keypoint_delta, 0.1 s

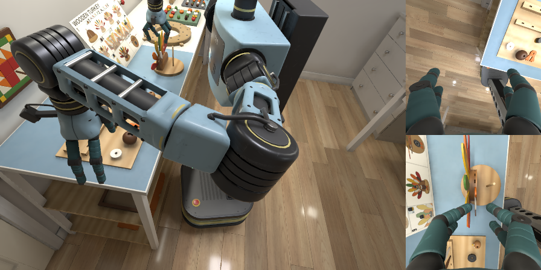R -168 486 1015, 0 98 19, 99 3 -14, 23, tips 19 -10 131, 19 30 131, -19 38 131, -19 -38 131. L -194 395 280, 0 100 0, -11 0 99, 112, tips 19 66 131, 19 -66 131, -19 -66 131, -19 66 131. Base. Camera 1468, 6 75 65, 100 -8 0

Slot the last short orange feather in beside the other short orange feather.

R475493445495500496504500495t500499500m500500500r500500500 L500500500499500500499500500 B500500500
